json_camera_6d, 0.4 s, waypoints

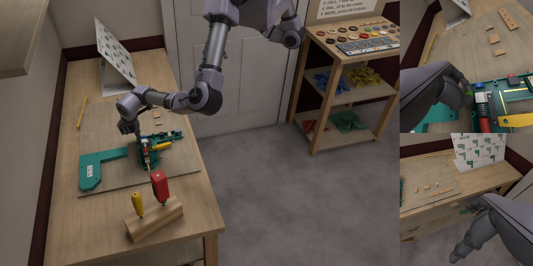R 75 -367 1563, 13 98 14, -81 3 58, 96, tips 15 -12 123, 26 105 124, 5 106 125, -16 106 122, -40 102 103. L -267 18 1358, 22 82 52, 56 33 -76, 1, tips 15 -35 124, 21 -57 125, 5 -45 63, -12 -43 56, -28 -40 50. Base. Camera 1846, -4 -73 -68
{"right": {"position": [0.075, -0.367, 1.563], "rotation": [-0.566, 0.195, -0.801, -0.813, 0.027, 0.581], "gripper": 0.096, "thumb": [0.015, -0.012, 0.123], "index": [0.026, 0.105, 0.124], "middle": [0.005, 0.106, 0.125], "ring": [-0.016, 0.106, 0.122], "little": [-0.040, 0.102, 0.103]}, "left": {"position": [-0.267, 0.018, 1.358], "rotation": [0.797, -0.462, 0.390, 0.562, 0.331, -0.758], "gripper": 0.001, "thumb": [0.015, -0.035, 0.124], "index": [0.021, -0.057, 0.125], "middle": [0.005, -0.045, 0.063], "ring": [-0.012, -0.043, 0.056], "little": [-0.028, -0.040, 0.050]}, "base": [0.000, 0.000, 0.000]}

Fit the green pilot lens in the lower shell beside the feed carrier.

{"right": {"position": [0.075, -0.367, 1.563], "rotation": [-0.566, 0.195, -0.801, -0.813, 0.027, 0.581], "gripper": 0.096, "thumb": [0.015, -0.012, 0.123], "index": [0.026, 0.105, 0.124], "middle": [0.005, 0.106, 0.125], "ring": [-0.016, 0.106, 0.122], "little": [-0.040, 0.102, 0.103]}, "left": {"position": [-0.268, 0.025, 1.365], "rotation": [0.797, -0.462, 0.389, 0.562, 0.332, -0.758], "gripper": 0.000, "thumb": [0.019, -0.055, 0.117], "index": [0.020, -0.038, 0.116], "middle": [0.005, -0.044, 0.063], "ring": [-0.012, -0.043, 0.056], "little": [-0.028, -0.040, 0.050]}, "base": [0.000, 0.000, 0.000]}
